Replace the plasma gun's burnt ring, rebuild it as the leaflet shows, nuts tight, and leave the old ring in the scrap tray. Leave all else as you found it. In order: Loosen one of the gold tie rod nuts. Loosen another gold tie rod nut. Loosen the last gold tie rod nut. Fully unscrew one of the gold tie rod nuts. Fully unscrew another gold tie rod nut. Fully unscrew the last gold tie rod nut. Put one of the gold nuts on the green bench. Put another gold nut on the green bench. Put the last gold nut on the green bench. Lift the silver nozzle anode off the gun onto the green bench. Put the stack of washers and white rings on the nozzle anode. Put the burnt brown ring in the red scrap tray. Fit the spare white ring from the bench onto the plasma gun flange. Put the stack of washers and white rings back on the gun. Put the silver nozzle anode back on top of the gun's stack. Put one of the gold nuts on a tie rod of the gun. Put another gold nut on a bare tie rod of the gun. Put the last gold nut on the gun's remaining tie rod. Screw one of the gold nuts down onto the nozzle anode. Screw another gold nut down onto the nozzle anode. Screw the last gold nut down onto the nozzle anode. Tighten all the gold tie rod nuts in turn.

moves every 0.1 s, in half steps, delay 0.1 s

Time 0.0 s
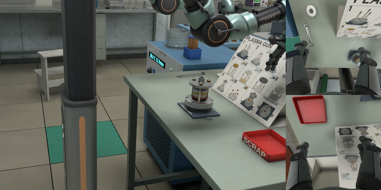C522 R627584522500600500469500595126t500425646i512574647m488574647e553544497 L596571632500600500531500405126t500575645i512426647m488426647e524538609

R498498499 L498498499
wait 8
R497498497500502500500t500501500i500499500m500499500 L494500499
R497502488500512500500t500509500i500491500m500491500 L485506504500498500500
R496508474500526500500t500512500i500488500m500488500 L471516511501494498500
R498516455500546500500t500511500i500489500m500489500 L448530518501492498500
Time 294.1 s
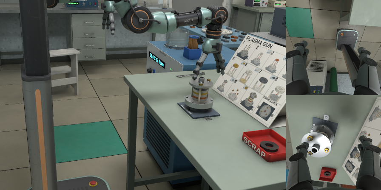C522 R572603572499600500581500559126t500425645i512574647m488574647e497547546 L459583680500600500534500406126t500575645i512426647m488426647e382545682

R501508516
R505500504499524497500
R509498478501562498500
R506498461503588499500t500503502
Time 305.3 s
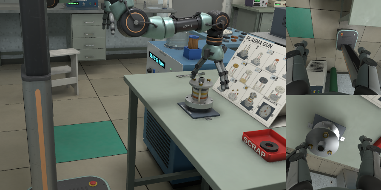C522 R569605553499600501558501418126t500423645i512574647m488574647e492550530 L459583681500600500534500406126t500575645i512426647m488426647e382545682

R453500459498596499500
R487500476498546499500t500508503
R545500500497468501500
R564500533499414502500t500508503
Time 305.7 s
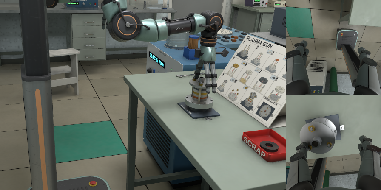C522 R568605550500600500534500406126t500426646i512574647m488574647e492550527 L459583680500600500534500406126t500575645i512426647m488426647e382545682

R534500577500394500500
R494500581499386497500t500502500
R465500539499388497500t500499499
R475500506499388497500t500498499
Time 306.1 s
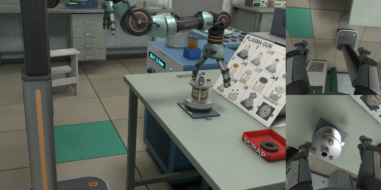C522 R571605563499600501587501451126t500431647i512574647m488574647e496548538 L460583680499600500534500406126t500575645i512426647m488426647e383545681

R520498501501394498500t500495499
R542498523500394500500t500495499
R521500562500390500500t500497499
R494500571500420500500
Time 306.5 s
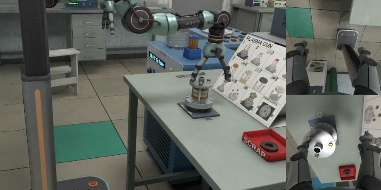C522 R574606569499600501592501540126t500424646i512574647m488574647e499546545 L459583680500600500534500406126t500575645i512426647m488426647e383545681

R494498522499500497500
R501496476501564498500
R500496453501592498500t500506502
R500498451501598498500t500507503
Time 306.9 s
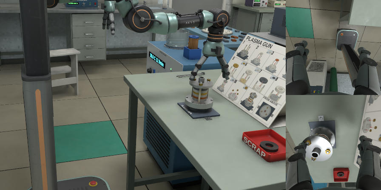C522 R574605567499600500599501514126t500421644i512574647m488574647e498547544 L459583680500600500534500406126t500575645i512426647m488426647e382545682

R496500454501596498500t500506503
R491500455500596500500t500506503
R484500455500596500500t500507503
R480500455501592498500
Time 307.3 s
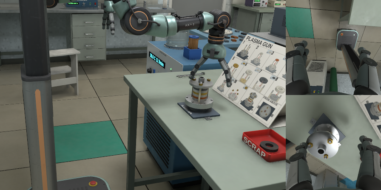C522 R572605559499600500589501454126t500422645i512574647m488574647e497548538 L459583680500600500534500406126t500575645i512426647m488426647e382545682

R472498453499594497500t500507503
R465498454498596499500t500507503
R458500459500592500500t500508503
R472500471500564500500
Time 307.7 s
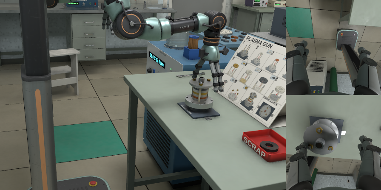C522 R566605551500600501538501408126t500423645i512574647m488574647e491550529 L459583681500600500534500406126t500575645i512426647m488426647e382545682

R525502494497490501500
R563502522497426501500
R544500564498396499500
R504498587499390497500
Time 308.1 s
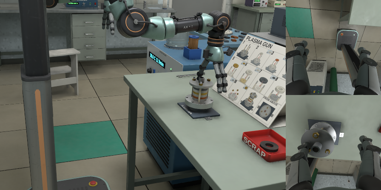C522 R572605552499600501554501416126t500429647i512574647m488574647e495549530 L459583680500600500534500406126t500575645i512426647m488426647e383545681

R472500558498388499500t500501500
R469500514498388499500t500498499
R504498500501388498500t500495498
R540498513501390498500t500495498
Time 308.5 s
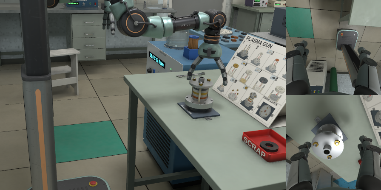C522 R570605563500600500600500493126t500428647i512574647m488574647e494549539 L459583681500600500534500406126t500575645i512426647m488426647e382545682

R531500551500390500500t500496499
R499500575500404500500
R491498540501474498500
R499496488501544498500
